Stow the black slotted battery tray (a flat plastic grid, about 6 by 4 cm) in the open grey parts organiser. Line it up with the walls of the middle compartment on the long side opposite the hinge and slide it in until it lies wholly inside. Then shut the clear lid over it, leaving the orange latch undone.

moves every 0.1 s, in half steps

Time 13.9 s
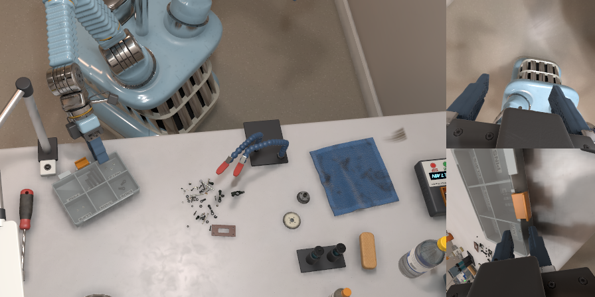C563 R458852415537576446456565562026e426808526 L593830555500600500441500419094e548806612

R497510502503500500500
hold
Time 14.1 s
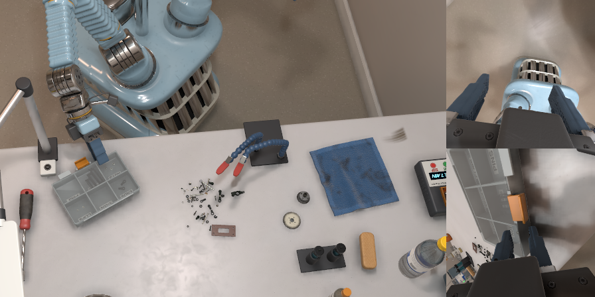C563 R458853415537576447457564563026e426808526 L593830555500600500441500419094e548806612

hold
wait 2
R495472509500500500504
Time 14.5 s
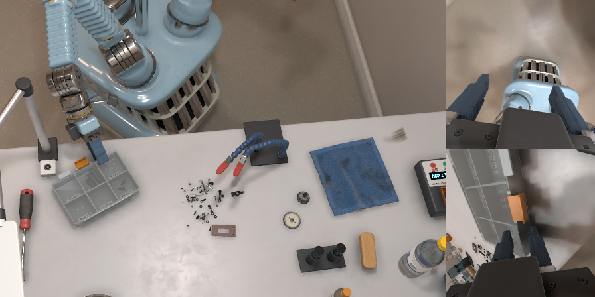C563 R458853415537576447457564563026e426808526 L593830555500600500441500419094e548806612

R488446517500500500536
R481428525
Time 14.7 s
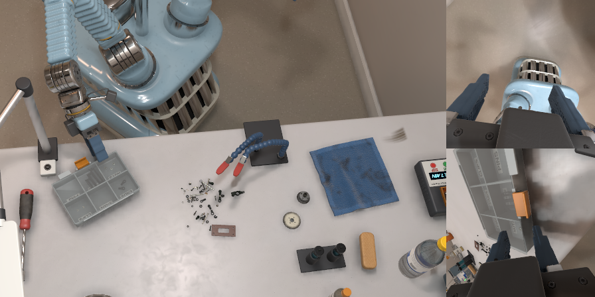C563 R457847417537577447457564563044e426808527 L593830555500600500441500419094e548806612

R481424528500500500540
R480422529500500500535
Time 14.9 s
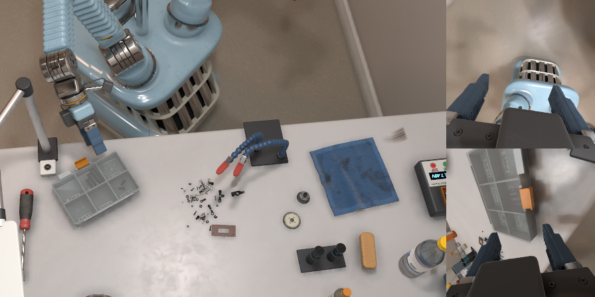C563 R455840420536577447457564563073e426808529 L593830555500600500441500419094e548806612

R482426529
R488450520
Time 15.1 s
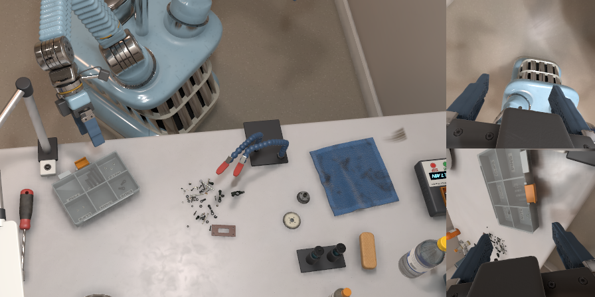C563 R453832423536577447457564563094e426808530 L593830555500600500441500419094e548806612

hold
R498496501
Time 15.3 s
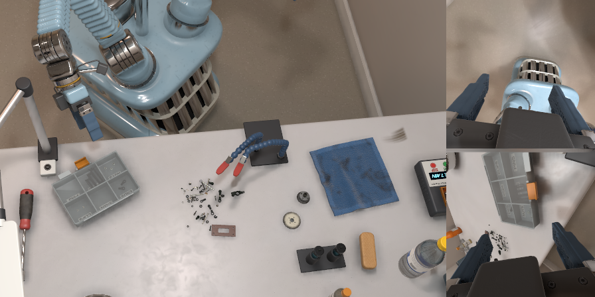C563 R452830423536577447457564563094e426808531 L593830555500600500441500419094e548806612

hold
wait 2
R498498501
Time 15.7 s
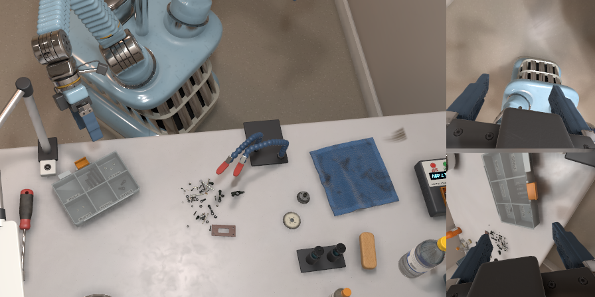C563 R452830423537577447457564563094e426808531 L593830555500600500441500419094e548806612

R497498500
hold
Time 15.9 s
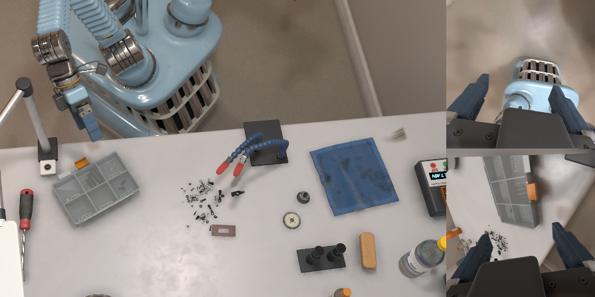C563 R452830423537577447457564563094e426808530 L593830555500600500441500419094e548806612

hold
hold
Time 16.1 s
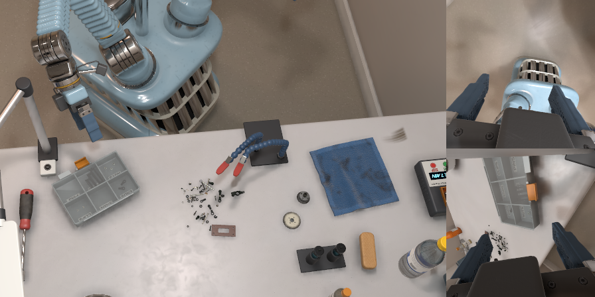C563 R452830423537577447457564563094e426808530 L593830555500600500441500419094e548806612

hold
hold
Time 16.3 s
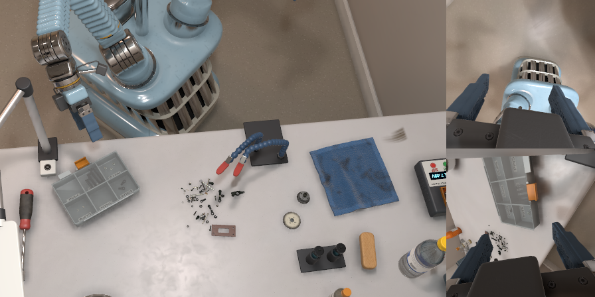C563 R452830423537577447457564563094e426808530 L593830555500600500441500419094e548806612

hold
hold
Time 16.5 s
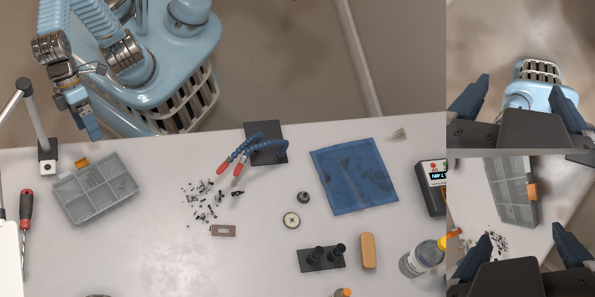C563 R452830423537577447457564563094e426808530 L593830555500600500441500419094e548806612

done
